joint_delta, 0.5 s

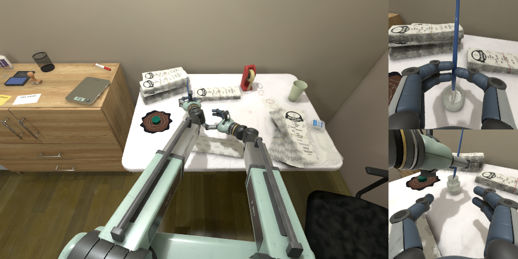R joints 2 68 125 89 -49 -16, 708 -4 88, 62 74 -26, 77 -64 0, 75, tips 0 -47 145, 12 46 146, -12 45 146. L joints -13 75 170 -70 -28 169, 821 109 101, 88 26 -39, 28 -96 -1, 2, tips 0 12 130, 12 -8 131, -12 -8 131. Torso joints 583. Camera 36 7 809, 63 6 -77, 9 -100 0

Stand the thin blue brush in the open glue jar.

R500500500500500500501t500500500i500500500m500500500 L500500500500500500523t500511500i500487499m500488500
